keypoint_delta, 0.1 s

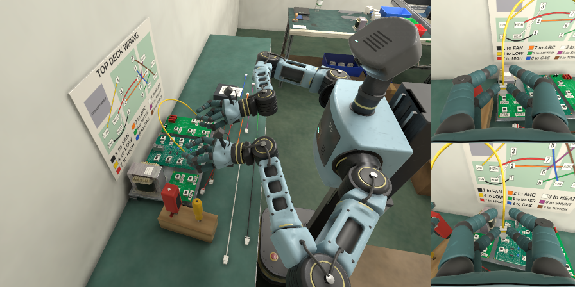R -49 530 618, -96 27 -2, -2 -1 100, 17, tips 19 -16 131, 19 17 131, -19 12 130, -19 -12 131. L -77 534 456, -94 27 20, 21 1 98, 18, tips 19 17 131, 19 -17 131, -19 -12 130, -19 12 131. Base. Camera 822, 0 73 68, 100 0 0

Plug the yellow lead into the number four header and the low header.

R475550482498497509500497500i500500500m500459469r500541467 L491547506500497503499498494t500500500i500500500m500542467r500458467 B500500500
